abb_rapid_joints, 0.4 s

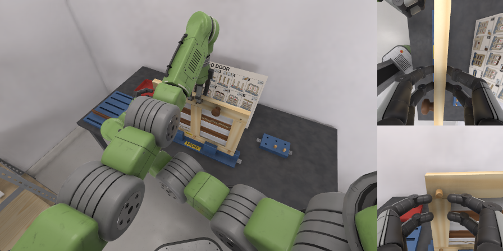R joints -42 38 25 23 70 93 -25, 710 38 1007, 80 -58 -14, -59 -81 0, 24, tips 18 -20 131, 18 20 131, -18 20 131, -18 -20 130. L joints -31 71 11 29 123 144 -61, 622 -127 1056, 0 0 -100, 81 -58 0, 15, tips 18 15 145, 18 -16 146, -18 -16 146, -18 15 146. Torso joints 693. Base. Head -9 52. Camera 110 -11 1534, 61 -9 -79, -15 -99 0
T_ROB_R: MoveAbsJ [-42.0,38.2,25.0,22.5,69.5,92.6,-25.0], vmax, fine, tool0;
T_ROB_R: g_MoveTo 24.3;
T_ROB_R: Set_thumb [18.4,-20.2,130.9];
T_ROB_R: Set_index [18.4,20.1,130.9];
T_ROB_R: Set_middle [-18.4,20.1,130.6];
T_ROB_R: Set_ring [-18.4,-20.0,130.4];
T_ROB_L: MoveAbsJ [-31.2,70.5,11.3,29.0,123.2,143.5,-61.2], vmax, fine, tool0;
T_ROB_L: g_MoveTo 14.9;
T_ROB_L: Set_thumb [18.4,15.3,145.3];
T_ROB_L: Set_index [18.4,-15.6,145.8];
T_ROB_L: Set_middle [-18.4,-15.9,145.8];
T_ROB_L: Set_ring [-18.4,15.0,145.8];
Set_torso [693.5];
Set_base [0.0,0.0,0.0];
Set_head [-8.6,51.6];

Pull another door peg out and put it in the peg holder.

T_ROB_R: MoveAbsJ [-41.0,40.1,23.1,21.6,69.8,91.3,-23.8], vmax, fine, tool0;
T_ROB_R: g_MoveTo 24.5;
T_ROB_R: Set_index [18.4,20.2,130.8];
T_ROB_R: Set_middle [-18.4,20.0,130.9];
T_ROB_R: Set_ring [-18.4,-19.2,130.4];
T_ROB_L: MoveAbsJ [-31.3,70.6,11.4,28.9,123.0,143.6,-61.3], vmax, fine, tool0;
T_ROB_L: g_MoveTo 0.0;
T_ROB_L: Set_thumb [18.4,-14.5,127.5];
T_ROB_L: Set_index [18.4,28.8,115.3];
T_ROB_L: Set_middle [-18.4,29.0,113.9];
T_ROB_L: Set_ring [-18.4,-27.1,118.7];
Set_base [0.0,-0.2,0.0];
